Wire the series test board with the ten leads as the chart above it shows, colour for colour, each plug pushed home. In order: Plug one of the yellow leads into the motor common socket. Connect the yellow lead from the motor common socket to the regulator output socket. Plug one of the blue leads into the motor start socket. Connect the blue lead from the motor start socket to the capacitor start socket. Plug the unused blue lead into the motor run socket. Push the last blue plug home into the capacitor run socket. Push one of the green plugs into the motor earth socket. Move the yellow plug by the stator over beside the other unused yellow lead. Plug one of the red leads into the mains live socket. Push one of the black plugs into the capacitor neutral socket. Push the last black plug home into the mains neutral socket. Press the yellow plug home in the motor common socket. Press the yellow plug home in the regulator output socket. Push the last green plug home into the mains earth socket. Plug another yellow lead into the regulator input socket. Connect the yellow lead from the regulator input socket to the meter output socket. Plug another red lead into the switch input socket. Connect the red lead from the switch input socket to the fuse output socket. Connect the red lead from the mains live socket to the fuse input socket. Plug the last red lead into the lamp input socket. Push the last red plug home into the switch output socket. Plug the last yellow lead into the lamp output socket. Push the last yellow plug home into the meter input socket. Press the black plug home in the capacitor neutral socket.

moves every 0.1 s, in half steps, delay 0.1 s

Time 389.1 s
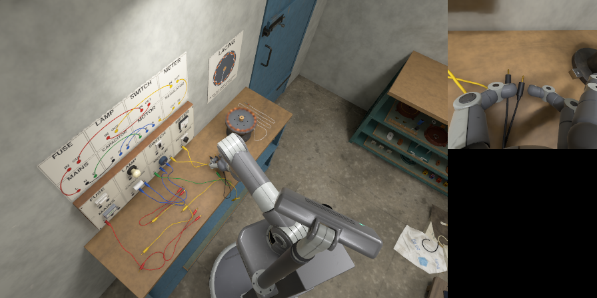C558 R520887474459562566579488560019t500478658i530625657m500520660r470625657e529750404

R500508500t500500501
hold
R499506503r500499501
Rt500499502
hold
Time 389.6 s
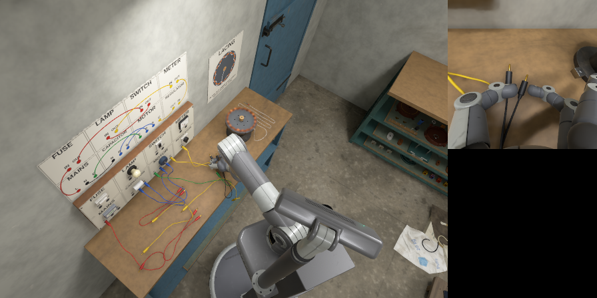C558 R520889474459562566579488560017t500480657i530625657m500520660r470625657e529752404

Rt500502502m500496500r500500499
Rt500503501
Rt500503501m500495500
Rt500503501m500495500r500501499
R498504501t500503501m500495500
